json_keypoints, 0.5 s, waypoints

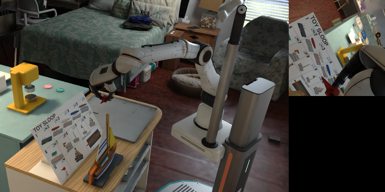R 275 607 389, 22 -36 -91, 83 56 -3, 6, tips 21 46 176, 22 83 178, 10 63 89, -15 61 79, -32 59 72. Base. Camera -668 1368 1070, 59 -65 -48, -70 -71 9
{"arm": {"points": [248.8, 650.3, 497.8, 264.1, 599.7, 389.3, 285.4, 614.1, 388.6], "thumb": [21.5, 46.4, 176.3], "index": [22.4, 83.3, 177.8], "middle": [9.7, 63.5, 89.1], "ring": [-14.7, 60.9, 79.1], "little": [-31.5, 59.4, 71.9]}, "base": [0.0, 0.0, 0.000]}

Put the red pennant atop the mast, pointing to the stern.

{"arm": {"points": [212.3, 674.8, 462.0, 222.4, 619.2, 355.7, 239.8, 628.8, 354.2], "thumb": [23.2, 55.2, 174.2], "index": [23.3, 75.3, 174.8], "middle": [9.7, 63.5, 89.0], "ring": [-14.2, 60.7, 79.5], "little": [-30.9, 59.3, 71.8]}, "base": [-0.3, 0.0, 0.000]}
